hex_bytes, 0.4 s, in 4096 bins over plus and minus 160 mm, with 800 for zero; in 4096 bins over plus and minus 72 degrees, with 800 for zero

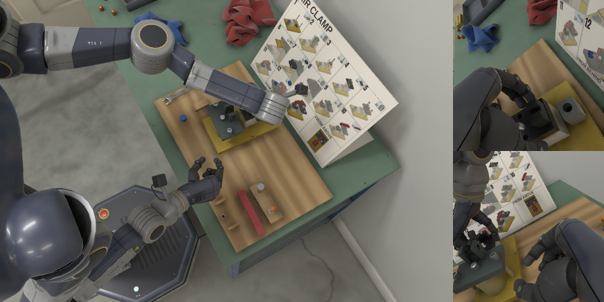R -62 910 333, 9 47 88, 100 0 -10, 10, tips 15 29 124, 15 64 125, 6 43 74, -10 40 66, -21 39 59. L 58 961 518, 2 100 1, 44 0 -90, 53, tips 15 -13 125, 24 -81 126, 7 -81 126, -10 -41 63, -21 -38 57. Base. Camera 1049, -2 93 37, 100 2 0

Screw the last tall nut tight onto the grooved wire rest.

7D48157DE8017E2801DF57FE7DC8007FB81C8018008008008008008008008008008058047B780080080071C80080080080080080080080080080181381A7FA7F3808800800800
